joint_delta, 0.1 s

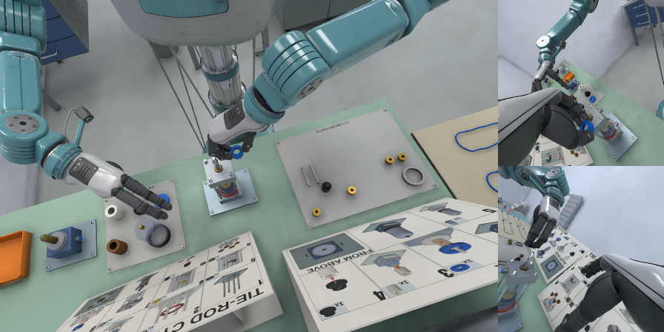R joints 43 18 -46 68 91 -46 -49, 524 -1 203, 4 47 -88, 44 78 44, 96, tips 15 -12 123, 21 106 124, 4 106 125. L joints 36 43 -46 107 70 -66 -27, 410 148 206, 0 0 -100, -34 94 0, 18, tips 16 -30 125, 24 -63 125, 7 -63 126. Torso joints 508. Base. Camera 658 256 669, -42 -15 -90, -14 99 -10

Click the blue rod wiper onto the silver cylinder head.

Rt500500500i500500500m500500500 L553437483483474462549485t501487497i499505498m500507497 B500500500
